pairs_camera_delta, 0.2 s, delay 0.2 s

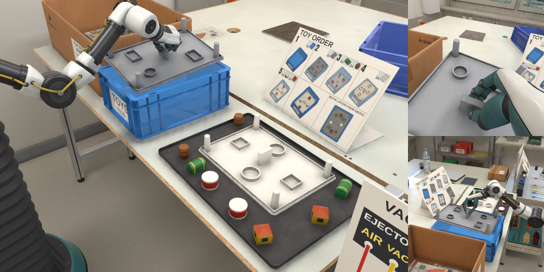R -141 -307 1305, -20 42 89, 82 -42 38, 9, tips 15 34 124, 23 58 126, 5 58 125, -10 43 56, -22 42 51. Base. Camera 746, -1 -81 -58

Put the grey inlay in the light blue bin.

position x=+0 y=+35 z=+2 rotation rx=+0.2 ry=+0.0 rz=+0.0 grip=-9 thumb thumb_x=+3 thumb_y=+17 thumb_z=-6 index index_x=-1 index_y=-10 index_z=-3 middle middle_x=+0 middle_y=-8 middle_z=-4 ring ring_x=+0 ring_y=-1 ring_z=+0 little little_x=+0 little_y=+0 little_z=+0 | base forward=+0 left=+0 turn_left=+0.0
